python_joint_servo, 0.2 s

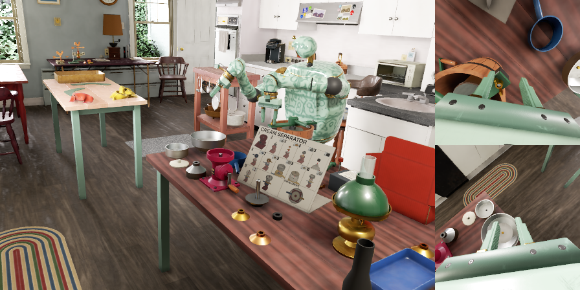R joints 80 -12 -15 71 104 141 -17, 698 -139 315, 56 -32 -77, -50 -86 -1, 34. L joints 116 38 -99 90 136 -110 114, 560 209 230, 0 1 -100, 46 -89 -1, 54. Torso joints 237. Base. Camera 1725 1620 709, -49 -81 -32, -86 51 4
right.servo_j([1.389, -0.217, -0.265, 1.235, 1.823, 2.456, -0.292])
right.gripper.move(0.034)
left.servo_j([2.028, 0.664, -1.721, 1.563, 2.370, -1.917, 1.987])
left.gripper.move(0.054)
torso.move(0.237)
base.move(0.000, 0.000, 0.000)

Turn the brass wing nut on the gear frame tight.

right.servo_j([1.389, -0.217, -0.264, 1.234, 1.824, 2.455, -0.290])
left.servo_j([2.018, 0.608, -1.717, 1.493, 2.367, -1.916, 1.972])
left.gripper.move(0.053)
base.move(0.000, 0.000, -0.001)
